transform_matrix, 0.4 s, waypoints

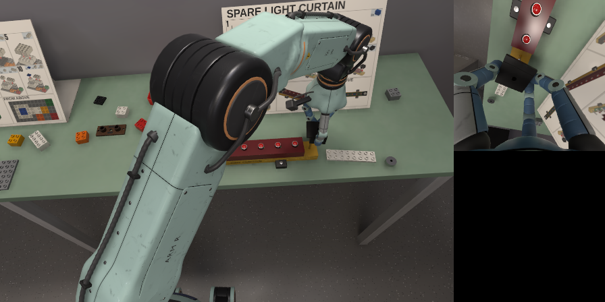R 426 -396 100, 0 0 -100, 99 -15 0, 29, tips 0 -56 147, 5 3 147, -6 3 147. Base. Camera -29 -196 722, 53 5 -85, -3 -100 -7
matrix: 0.148 0.989 0.003 0.426 0.989 -0.148 0.000 -0.396 0.000 0.003 -1.000 0.100; gripper: 0.029; thumb: 0.000 -0.056 0.147; index: 0.005 0.003 0.147; middle: -0.006 0.003 0.147
base: 0.000 0.000 0.000

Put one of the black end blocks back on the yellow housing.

matrix: 0.003 1.000 0.003 0.425 1.000 -0.003 0.001 -0.384 0.001 0.003 -1.000 0.100; gripper: 0.030; thumb: 0.000 -0.038 0.145; index: -0.014 -0.008 0.133; middle: 0.013 -0.008 0.133
